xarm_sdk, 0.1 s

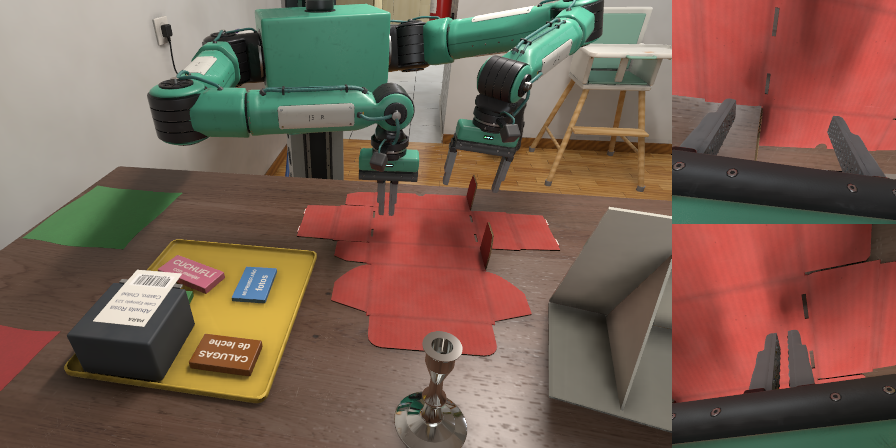R 545 26 53, 0 0 -100, -36 -93 0, 9. L 547 206 89, -5 -12 -99, -36 -92 13, 90. Base. Camera 1264 -241 504, -82 18 -54, 23 97 -2
right.set_servo_cartesian([544.5, 25.6, 53.2, 179.9, 0.0, -21.0])
right.set_gripper_position(69)
left.set_servo_cartesian([547.4, 206.3, 89.1, 172.5, 0.0, -21.3])
left.set_gripper_position(698)
base.move(0.0, 0.0, 0.0)

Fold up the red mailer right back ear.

right.set_servo_cartesian([549.6, -22.2, 52.9, 179.9, 0.0, -21.0])
right.set_gripper_position(0)
left.set_servo_cartesian([554.2, 166.0, 71.8, 177.3, 0.1, -20.8])
left.set_gripper_position(773)
